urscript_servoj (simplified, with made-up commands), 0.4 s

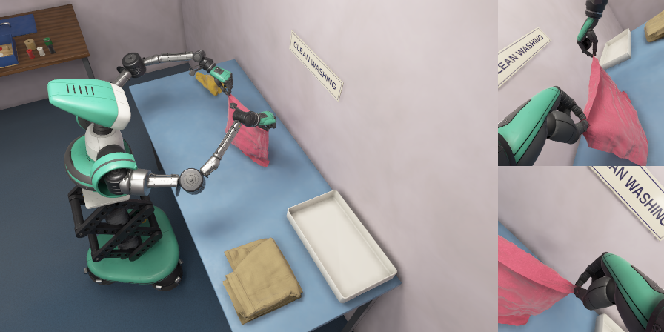R joints 98 32 -62 67 58 -64 20, 742 -175 1090, 27 2 -96, 94 21 27, 0, tips 15 42 122, 17 53 123, 7 45 63, -10 43 56, -22 42 51. L joints 116 42 -94 72 123 -50 -34, 669 125 1091, 23 -21 -95, -53 79 -31, 0, tips 15 -42 123, 16 -56 124, 6 -45 63, -10 -43 56, -22 -42 51. Torso joints 206. Base. Camera 124 -1248 2320, 28 57 -77, 91 -42 2
right: servoj([1.7037, 0.5534, -1.0844, 1.1691, 1.0086, -1.1201, 0.3434])
right: rq_move(255)
right: set_thumb([0.015, 0.042, 0.122])
right: set_index([0.017, 0.053, 0.123])
right: set_middle([0.007, 0.045, 0.063])
right: set_ring([-0.010, 0.043, 0.056])
right: set_little([-0.022, 0.042, 0.051])
left: servoj([2.0174, 0.7328, -1.6368, 1.2524, 2.1440, -0.8666, -0.5932])
left: rq_move(255)
left: set_thumb([0.015, -0.042, 0.123])
left: set_index([0.016, -0.056, 0.124])
left: set_middle([0.006, -0.045, 0.063])
left: set_ring([-0.010, -0.043, 0.056])
left: set_little([-0.022, -0.042, 0.051])
set_torso([0.206])
set_base([0.000, 0.000, 0.0000])

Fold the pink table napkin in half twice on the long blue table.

right: servoj([1.7778, 0.4523, -1.1023, 1.0969, 0.9035, -1.1407, 0.4422])
right: set_thumb([0.019, 0.070, 0.108])
right: set_index([0.022, 0.027, 0.108])
right: set_ring([-0.011, 0.043, 0.056])
left: servoj([2.0302, 0.6443, -1.6049, 0.9934, 2.2223, -0.9277, -0.7312])
left: set_thumb([0.020, -0.070, 0.108])
left: set_index([0.022, -0.026, 0.108])
left: set_ring([-0.011, -0.042, 0.056])
left: set_little([-0.021, -0.042, 0.050])
set_base([0.000, 0.000, -0.0002])
